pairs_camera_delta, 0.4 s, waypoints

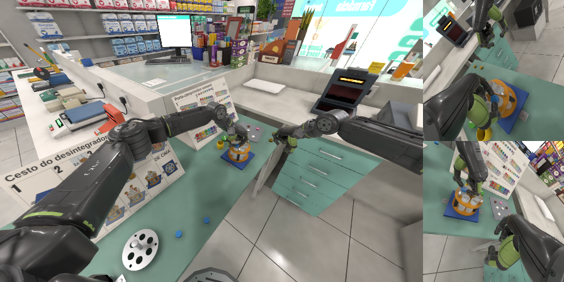R 304 32 618, 0 76 66, -41 -60 69, 16, tips 17 25 107, 17 69 108, 6 44 74, -10 40 66, -21 39 60. L 119 25 669, 0 75 66, -94 21 -25, 7, tips 17 -31 107, 18 -62 108, 7 -45 64, -10 -42 58, -22 -41 52. Base. Camera 551, 0 -76 -66

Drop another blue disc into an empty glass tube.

R: position x=+0 y=+0 z=+0 grip=+1 thumb thumb_x=+0 thumb_y=-1 thumb_z=+0 index index_x=+0 index_y=+0 index_z=+0 middle middle_x=+0 middle_y=+0 middle_z=+0 ring ring_x=+0 ring_y=+0 ring_z=+0 little little_x=+0 little_y=+0 little_z=+0 | L: position x=+0 y=+3 z=+3 grip=-7 thumb thumb_x=+0 thumb_y=-3 thumb_z=-2 index index_x=+1 index_y=+5 index_z=-2 middle middle_x=+0 middle_y=+0 middle_z=+0 ring ring_x=+0 ring_y=+0 ring_z=+0 little little_x=+1 little_y=+1 little_z=+1 | base forward=+0 left=+0 turn_left=+0.0
